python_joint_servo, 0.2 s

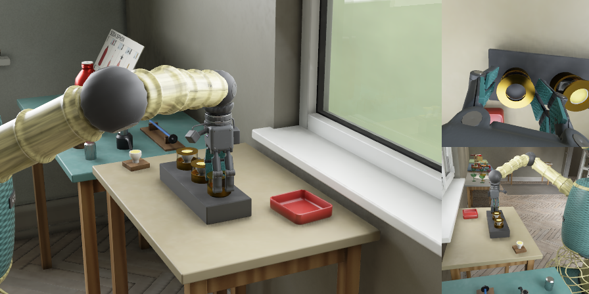R joints 122 26 66 103 -64 -77 -121, 700 0 86, 1 0 -100, -15 99 0, 73. Torso joints 425. Camera 580 -1669 746, 7 94 -32, 100 -8 -1
arm.servo_j([2.122, 0.459, 1.159, 1.792, -1.122, -1.340, -2.118])
arm.gripper.move(0.073)
torso.move(0.425)

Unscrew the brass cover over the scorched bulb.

arm.servo_j([2.123, 0.457, 1.157, 1.792, -1.120, -1.340, -2.083])
